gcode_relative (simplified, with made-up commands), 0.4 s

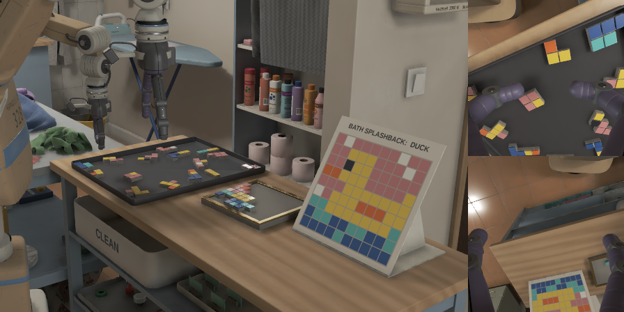R 335 -268 358, 0 0 -100, 0 100 0, 126, tips 0 -74 146, 0 74 147. L 321 423 98, 0 -1 -100, 3 100 -1, 46, tips 0 32 130, 0 -30 131. Base. Camera 88 -1439 688, 31 90 -32, 95 -32 1

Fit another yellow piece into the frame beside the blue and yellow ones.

T1 G91 G1 X0.7 Y0.2 Z-0.2
T2 G91 G1 X-6.5 Y17.6 Z-65.4 A0.4 B0.1 C9.7 S46.6
